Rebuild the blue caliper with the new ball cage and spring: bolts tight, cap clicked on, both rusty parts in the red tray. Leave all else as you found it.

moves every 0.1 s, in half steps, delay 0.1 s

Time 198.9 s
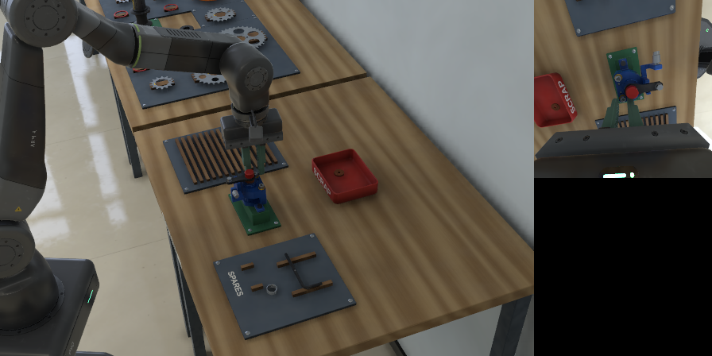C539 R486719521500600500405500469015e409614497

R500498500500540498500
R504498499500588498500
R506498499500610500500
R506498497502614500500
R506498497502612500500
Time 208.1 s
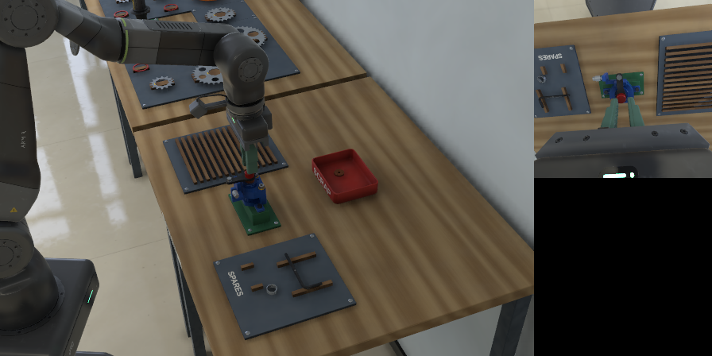C539 R484711513500600500466500594031e404611492

R498516498
R500508498
hold
hold
R498500500500500500469
hold
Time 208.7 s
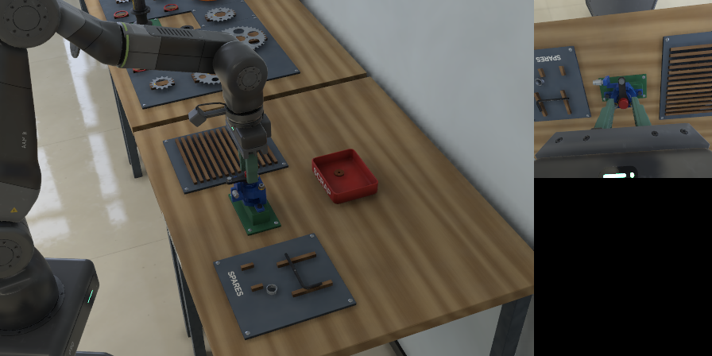C539 R484714513500600500467500594031e405612492

hold
hold
hold
hold
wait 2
R498490498
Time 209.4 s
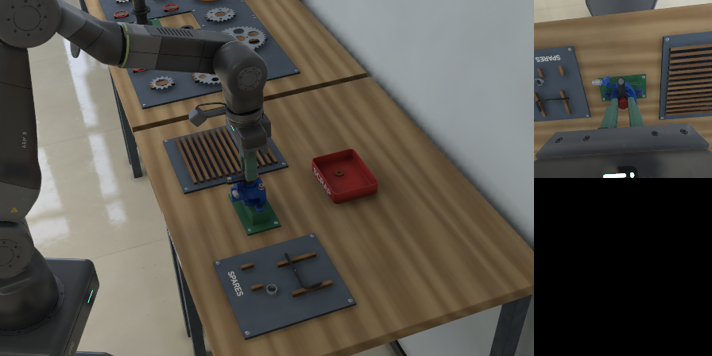C539 R484714513500600500467500594017e405612492

R498482498
R498476498
R498476498
R500476500
R498476502
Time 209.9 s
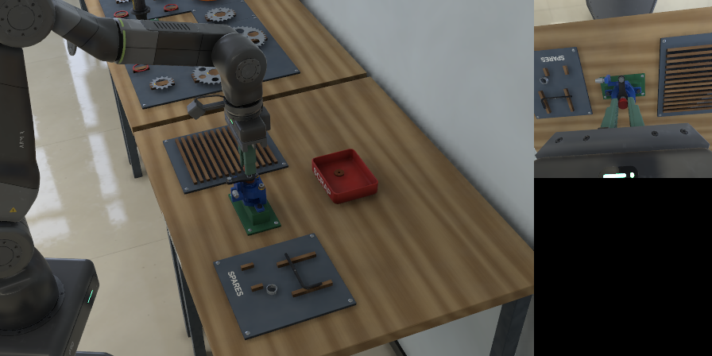C539 R484709513500600500467500594017e403611491

R493480517
R484486537
R478498559
R473514576
R471540580
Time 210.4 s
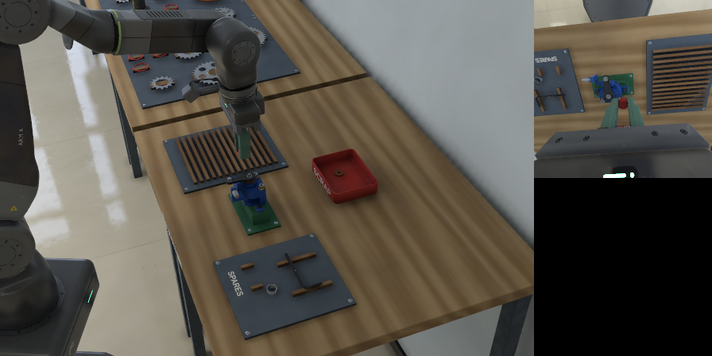C539 R480707525500600500467500594017e401611494

R471560578
R472570574
R474572570
R476568561
R482562548
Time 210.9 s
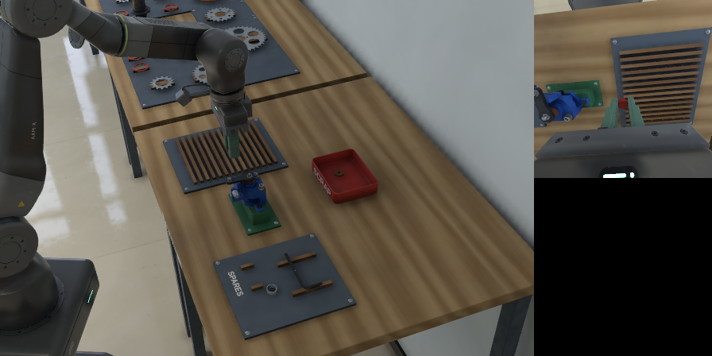C539 R473723543500600500467500594017e405614504

R488548526
R495534507
R498518498
R500510498500500498514
hold
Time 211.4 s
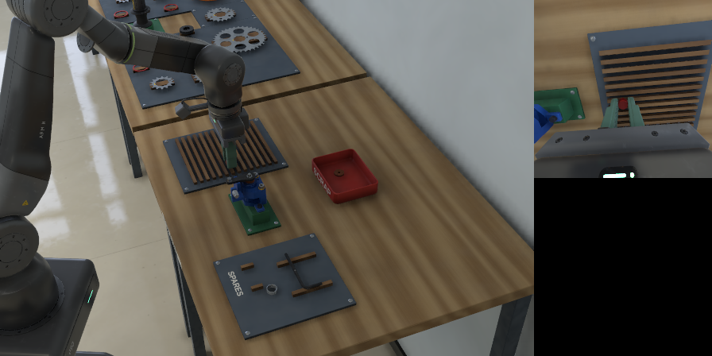C539 R472734548500600500467500594017e408618511

R498500498
hold
hold
hold
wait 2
R499476496
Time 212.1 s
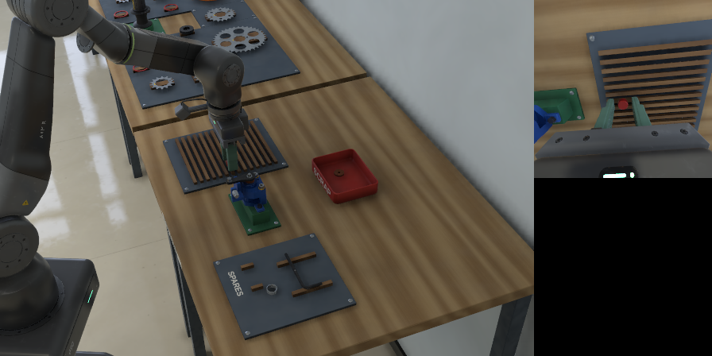C539 R471734548500600500467501594031e408618511

R502452487
R510436466
R518434442500500502504
R524432427
R525434421500500500500
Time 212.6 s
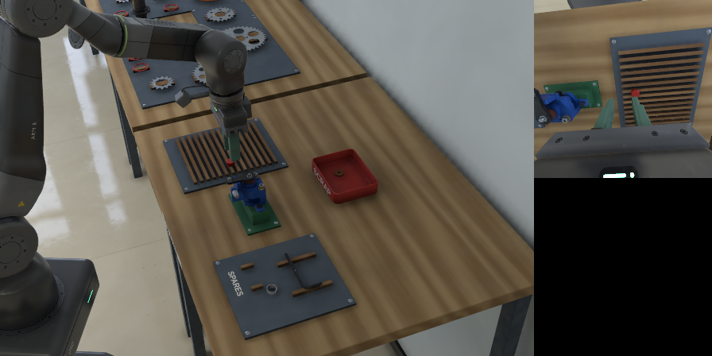C539 R475720540500600500467500594031e405614504

R528444414
R531460407
R529484412
R523502425
R514518455
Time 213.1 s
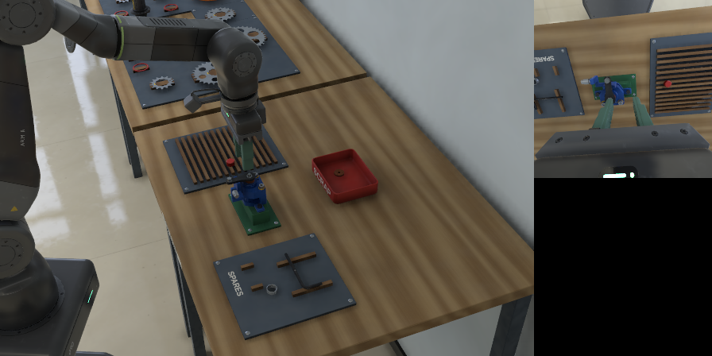C539 R482710517500600500466500594035e402611493

R507524481
R501520494
R498510498
R498504500
hold
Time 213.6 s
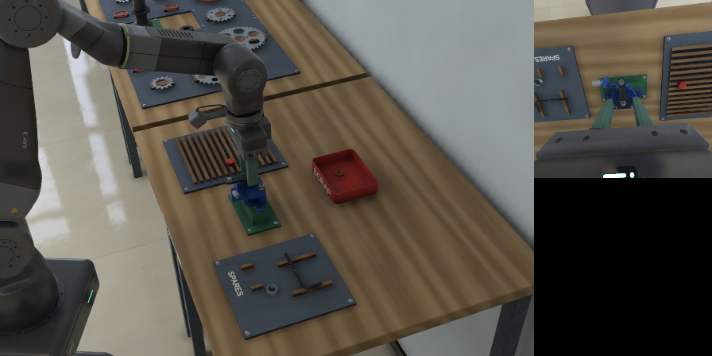C539 R484715513500600500466500594035e405612492

hold
R498498498500500500465
hold
hold
hold
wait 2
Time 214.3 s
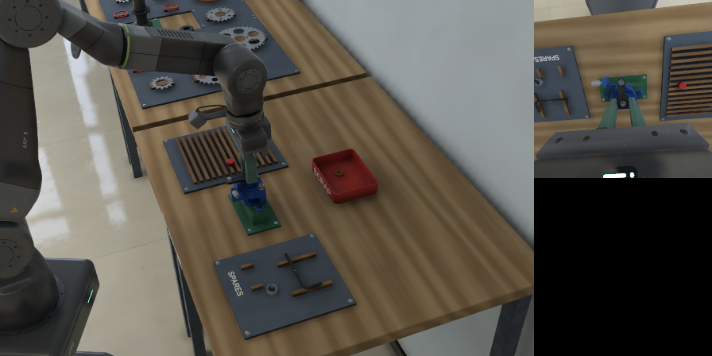C539 R484715513500600500466500594020e405612492

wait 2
R498488498
R498478500
R500472512
R503474528
R508486557
R512504581
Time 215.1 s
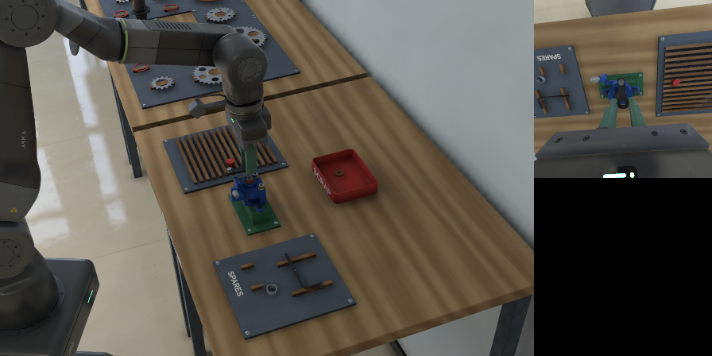C539 R484710516500600500467500594020e404611493

R515528595
R515546597502498500500
R515556595
R514558591502498500500
R512558581
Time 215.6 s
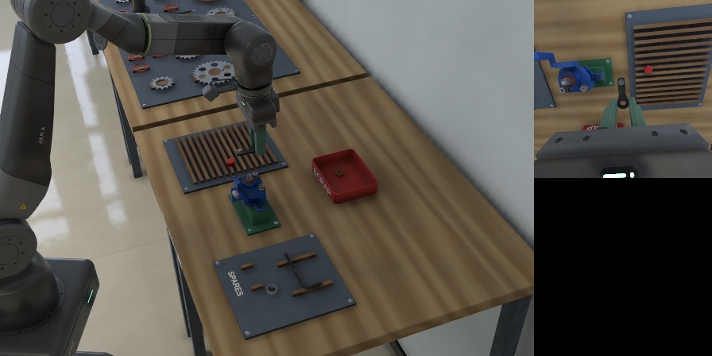C539 R489720542500600500466500594020e415620509

R510556567
R505548540502498498500
R500536514
R498520500
R498510498500500500515
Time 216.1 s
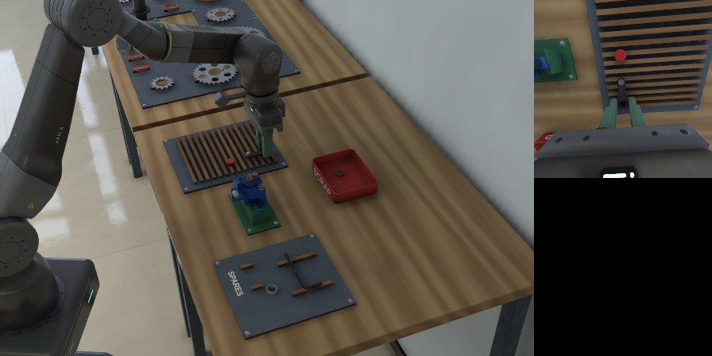C539 R491733555500600500464500593020e420626517

hold
hold
hold
hold
hold
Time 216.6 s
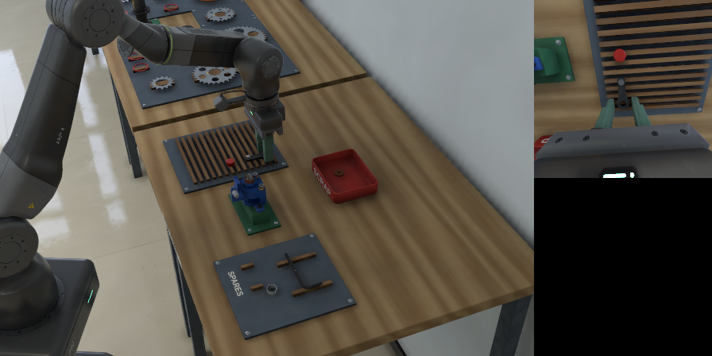C539 R491734555500600500464500593035e421627517

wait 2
R497476496
R496454489
R492442467
R490442443500500500496
R487442423
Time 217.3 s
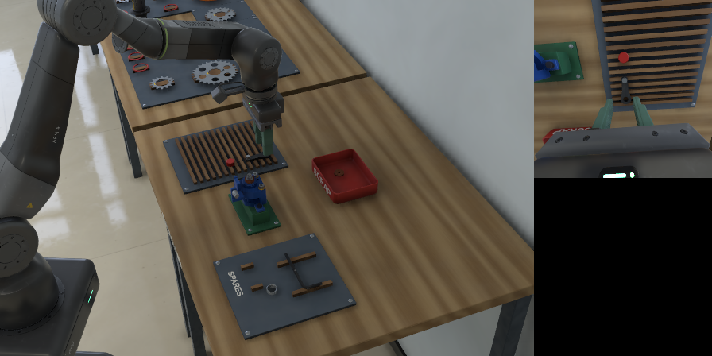C539 R490725550500600500464500593035e416622511

R485442415
R485446411
R484452409
R482466406
R482482406
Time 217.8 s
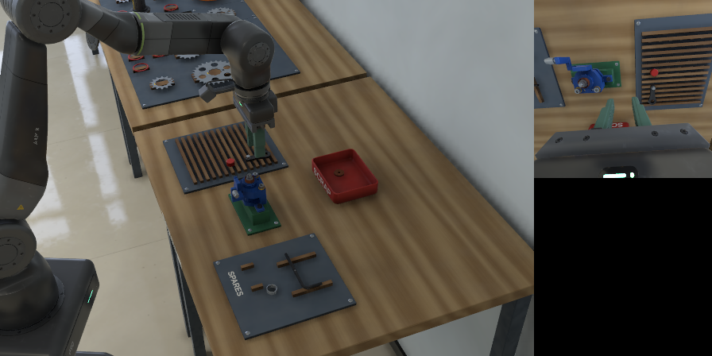C539 R487712530500600500464500593031e408614499

R487506423500502500500
R491524447
R496530474498502500500
R499526492498502500500
R498518498
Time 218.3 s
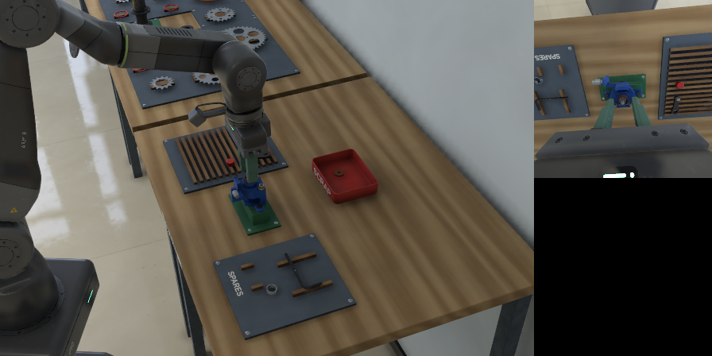C539 R484714513500600500465500594031e405612492

R498510498
hold
hold
R498498500500502500469
hold
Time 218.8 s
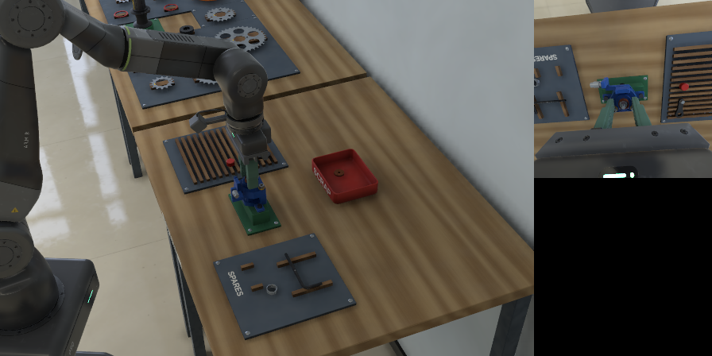C539 R484717513500600500466500594031e406612493

hold
hold
hold
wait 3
R500488498
R500476500
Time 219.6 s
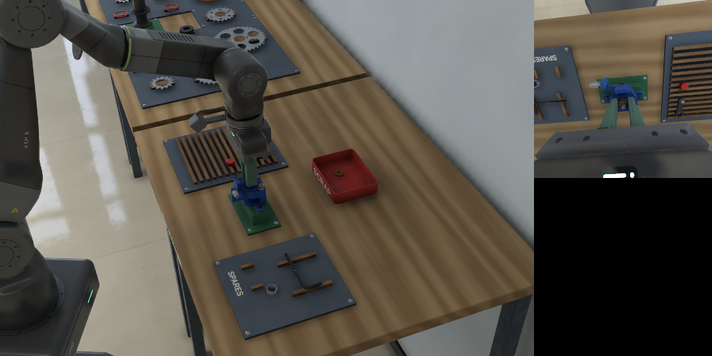C539 R484717513500600500467500594018e406612493

R508466501
R521466506
R547476514
R573488524
R592496529
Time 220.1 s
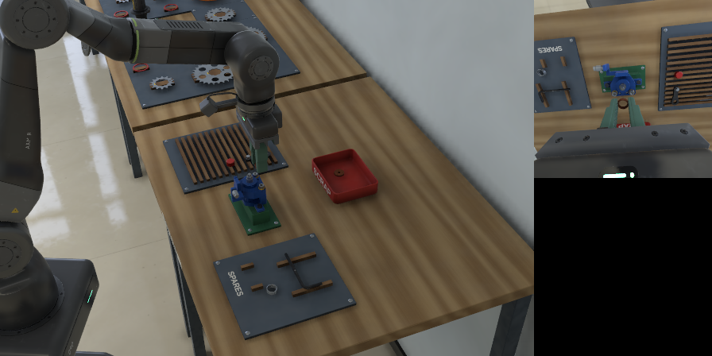C539 R494710516500600500467500594018e411615495

R601500531
R603504531
R603508531
R601510531
R595516530
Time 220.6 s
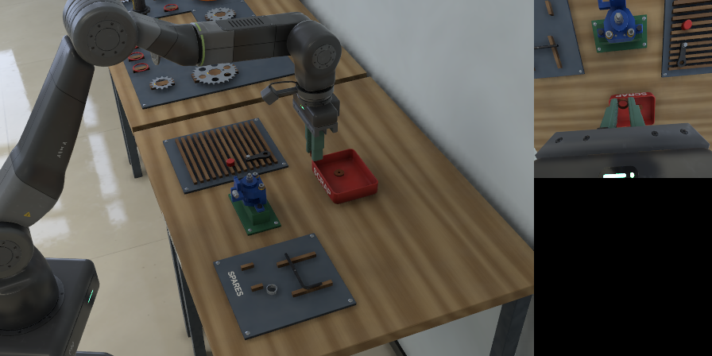C539 R519711524499600500467500594018e430626502

R573534524
R549550514
R523548506
R506536501
R498520498
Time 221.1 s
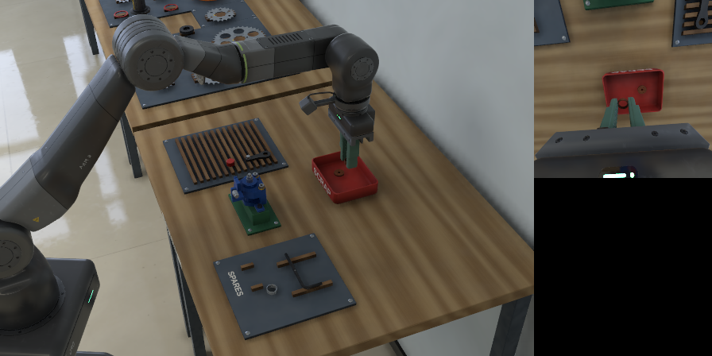C539 R534722529500600500467500594018e445642508

R498508498
R498502498
hold
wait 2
R498516498
R498534498
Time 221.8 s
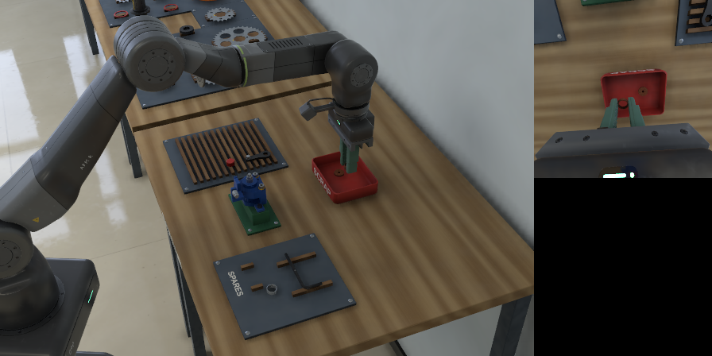C539 R534724529500600500467500594018e446643508

R498544500
R500540500
R500532498
R498520498
R498512498
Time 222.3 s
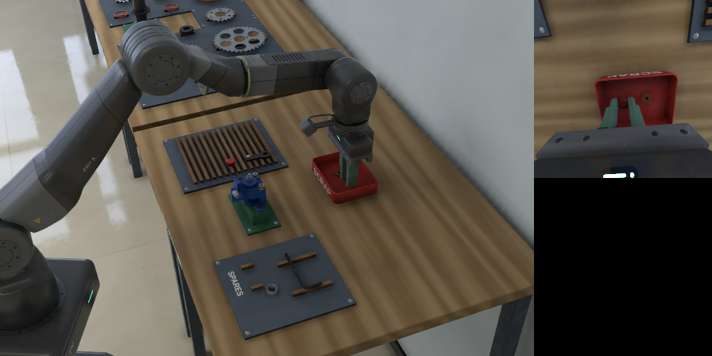C539 R534734529500600500467500594018e448646509

R498506498500500500513
hold
hold
hold
hold
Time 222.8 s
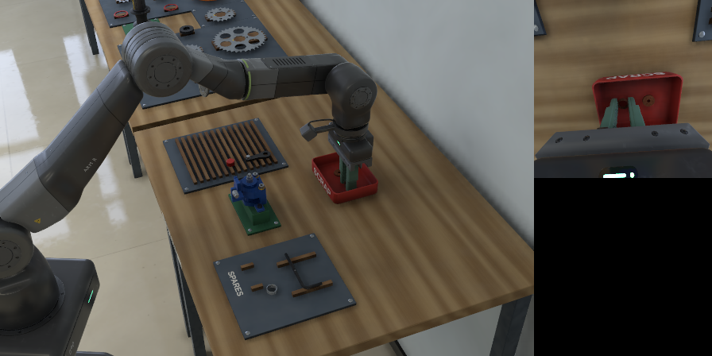C539 R534736529500600500467500594024e448646509

hold
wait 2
R498476498
R498452498
R495430493502502502500
R491426485503508506500
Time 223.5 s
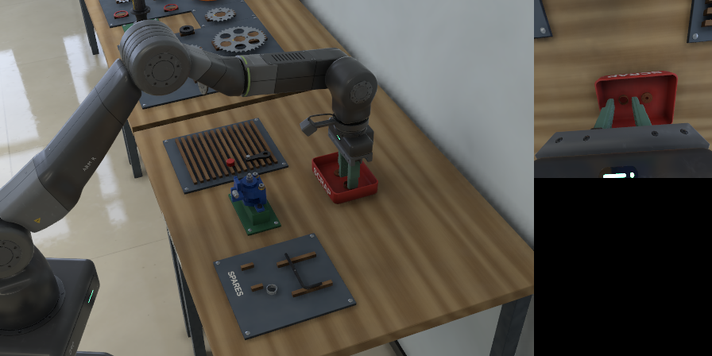C539 R534730529500600500467500594031e447643508

R481446459507522515500
R470476432512538524487
R463496415516548532500
R458504410516552536500
R458508408519554537500
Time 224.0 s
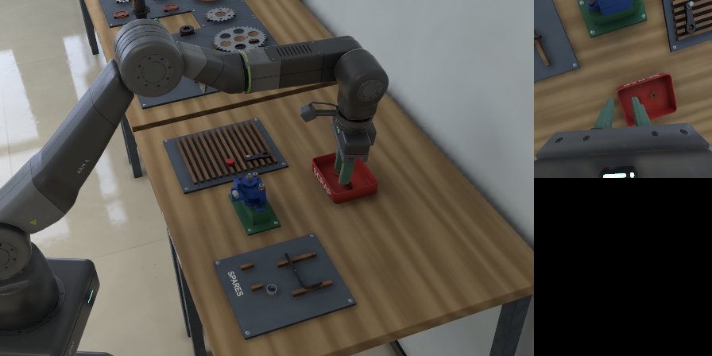C539 R528721516485598510492489599031e447641499

R460506408519556537500
R460504408517556538500
R462504409517554538500
R464504411516554536500
R464506411516554536500
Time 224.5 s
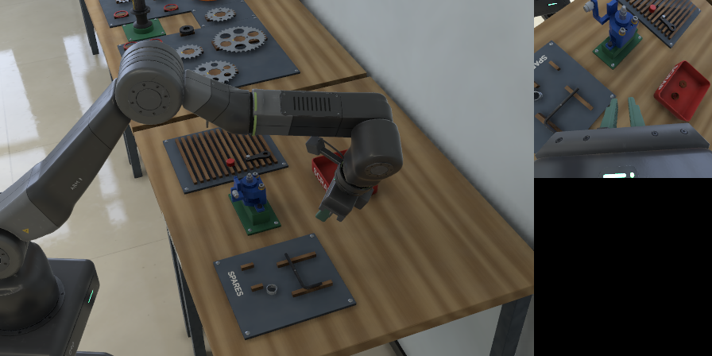C539 R518722492465585539547480586018e451640479

R464504411518554535500
R466504410518552535500
R472502420516548534500
R476502433513542528500
R482502452510530521500
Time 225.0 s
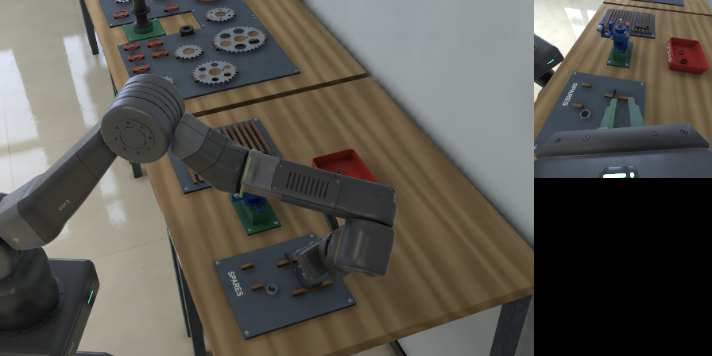C539 R509724467468563571588493546018e450643455

R489500470506518513500
R493500483501510508500
R497500492
R498500498500502500500
hold
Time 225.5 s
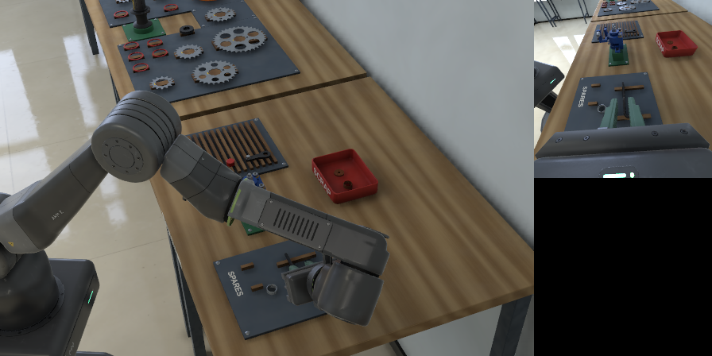C539 R507724460472557577594500534018e449643450

hold
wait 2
R498498502
R499498504
hold
hold
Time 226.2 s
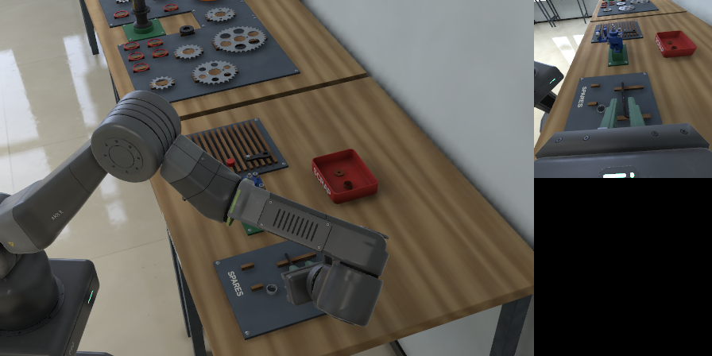C539 R507724460473557577594500534018e449643450

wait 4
R495518507
R494538513
R496540513
R497530509
R495518505
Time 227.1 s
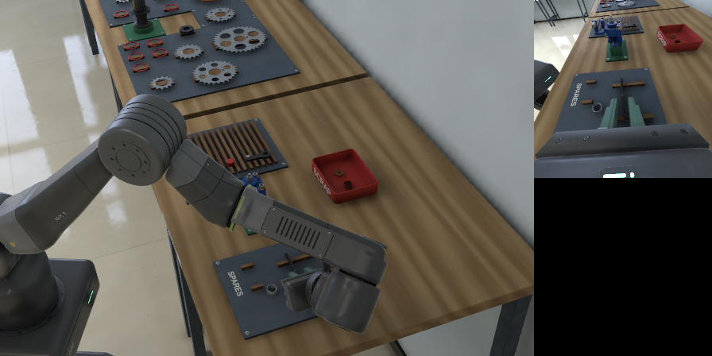C539 R506731462473557577594500534018e451645451

R496510503
hold
hold
R498500502500500500482
hold
R498498500
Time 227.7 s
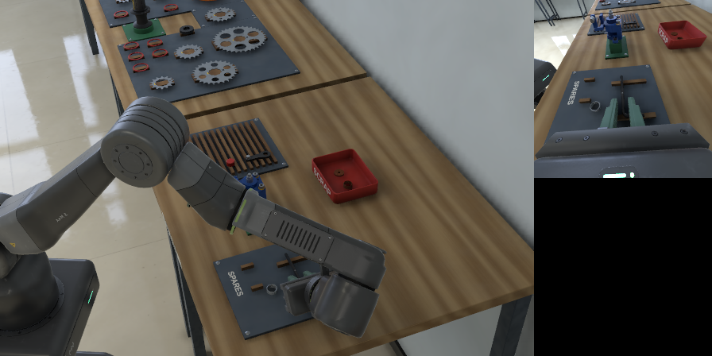C539 R506734463473557577594500534018e452646451

hold
hold
hold
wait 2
R498476502500498498500
R501452506497496494500
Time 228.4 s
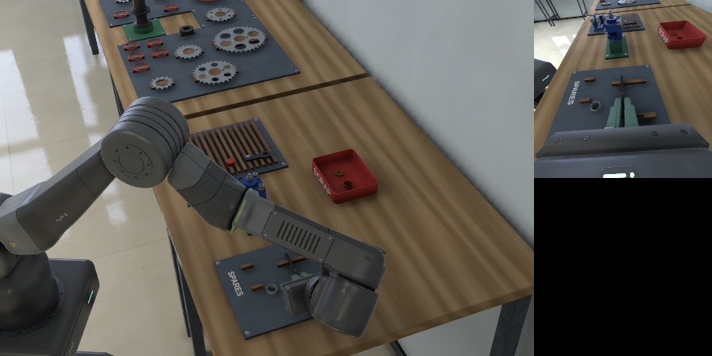C539 R506733463472557577594500534005e451645451

R503436520490484479500
R508434535483468462500
R509436549479460451500
R507440554476458445500
R504444556476456443500
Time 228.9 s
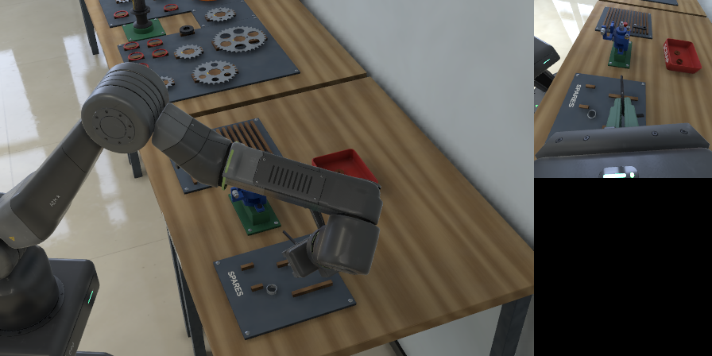C539 R508719469474571565583482552005e444635460

R500444557476456445500
R494444558476456445500
R490444559476456445500
R484446560476456445500
R480450560478456445500
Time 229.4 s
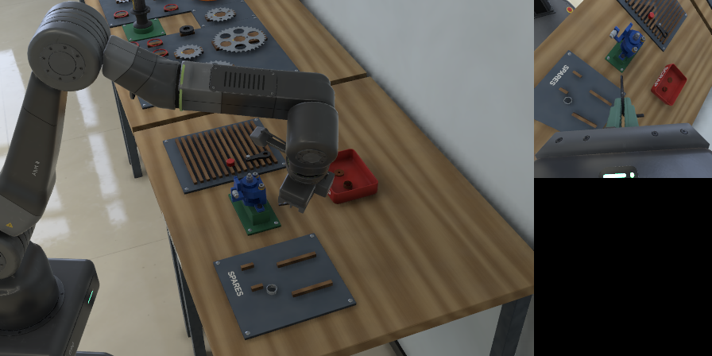C539 R507704485496592540540465585005e423618476

R474456559478456445500
R466462559476456445500
R454474561476456443500
R446484560478458445500
R442494553481462450500
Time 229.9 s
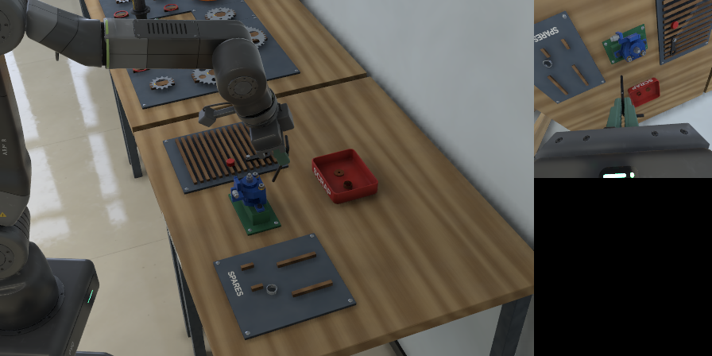C539 R500694501531592524485479597005e394607481

R451504543483468458500
R470518526489480473500
R488524510496492490500
R498522500500498498500
R500512500
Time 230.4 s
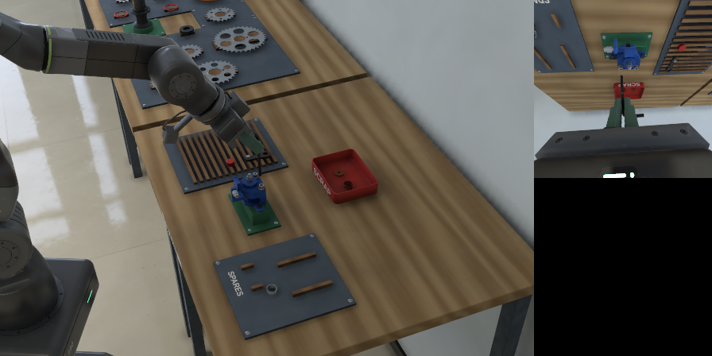C539 R489697510552582523459500591005e379605479

hold
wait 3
R500500498
R499500496
hold
hold
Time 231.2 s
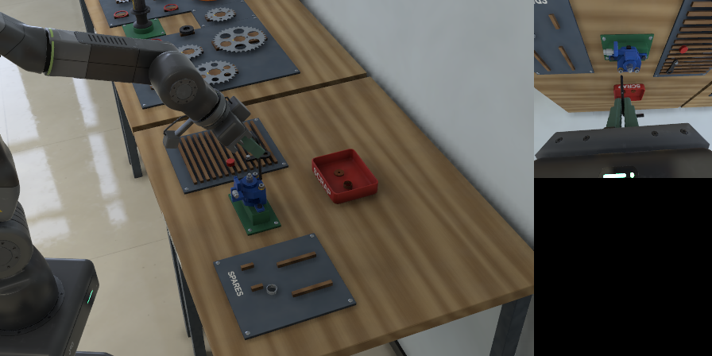C539 R489698510553582523459500591005e379605479

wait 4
R500506500
R498514498
R498514498
R500510498
R500506500
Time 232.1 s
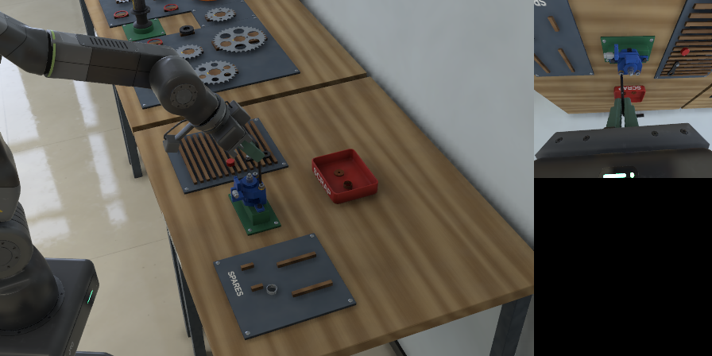C539 R489700510553582523459500591005e380605480

R502504500500504500500
R502502500500506500500
R500502500500508500500
R498502500500510500500
R498504500500510500500
